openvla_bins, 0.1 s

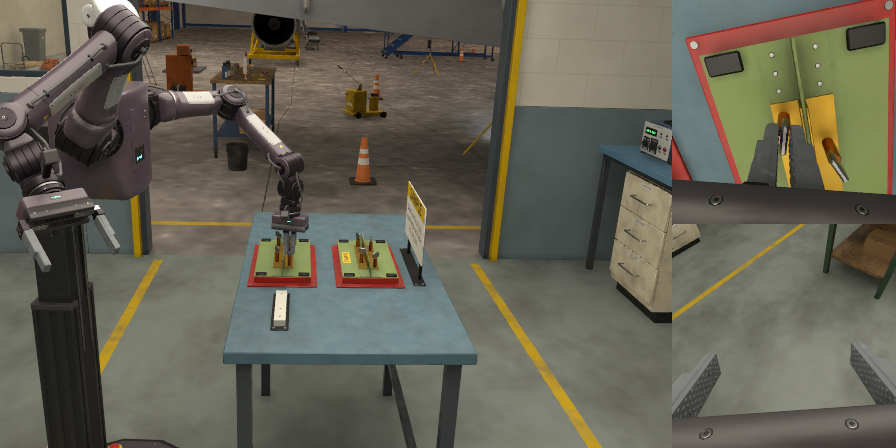R -424 50 1103, 56 76 -33, -68 20 -71, 110. L -150 85 2152, -4 95 31, -97 -10 20, 9. Base. Camera 853, 3 -95 -31

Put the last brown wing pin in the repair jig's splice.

128 128 128 128 128 128 255 128 128 128 128 128 128 77 128 128 128
